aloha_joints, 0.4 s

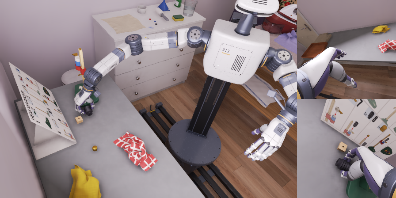R joints 45 69 -47 60 65 -64 33, 527 -654 26, -19 17 -97, 71 -66 -26, 35, tips 15 21 124, 24 70 126, 6 71 125, -10 40 63, -21 39 57. L joints 64 36 -35 102 62 -90 43, 595 141 288, -6 -33 -94, -99 16 0, 96, tips 15 12 123, 21 -106 124, 4 -106 125, -13 -107 122, -28 -104 102. Torso joints 694. Base. Camera 1238 -129 991, -69 -18 -70, -35 93 10
[1.112, 0.623, -0.615, 1.787, 1.083, -1.575, 0.756, 1.00, 0.015, 0.012, 0.123, 0.021, -0.106, 0.124, 0.004, -0.106, 0.125, -0.013, -0.107, 0.122, -0.028, -0.104, 0.102, 0.790, 1.201, -0.829, 1.049, 1.138, -1.110, 0.577, 0.36, 0.015, 0.021, 0.124, 0.024, 0.070, 0.126, 0.006, 0.071, 0.125, -0.010, 0.040, 0.063, -0.021, 0.039, 0.057, 0.694, 0.000, 0.000, 0.000]

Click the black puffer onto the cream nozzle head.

[1.110, 0.625, -0.614, 1.789, 1.083, -1.574, 0.757, 1.00, 0.015, 0.012, 0.123, 0.021, -0.106, 0.124, 0.004, -0.106, 0.125, -0.013, -0.107, 0.122, -0.028, -0.104, 0.102, 0.795, 1.242, -0.832, 1.111, 1.143, -1.123, 0.588, 0.19, 0.017, 0.046, 0.117, 0.022, 0.056, 0.121, 0.006, 0.059, 0.121, -0.010, 0.040, 0.059, -0.021, 0.040, 0.053, 0.695, 0.000, 0.000, 0.000]
